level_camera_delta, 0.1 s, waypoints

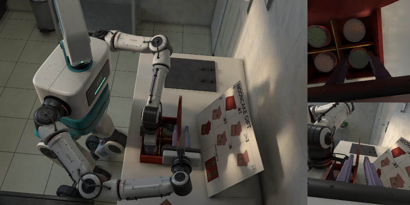R 145 1008 650, 7 26 96, 100 0 -8, 30. L 36 1225 684, 4 100 0, -7 0 -100, 56. Base. Camera 1256, 3 79 61, 100 -4 0

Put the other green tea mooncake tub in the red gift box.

R500500499500501500500 L500499500500501500495 B500500500
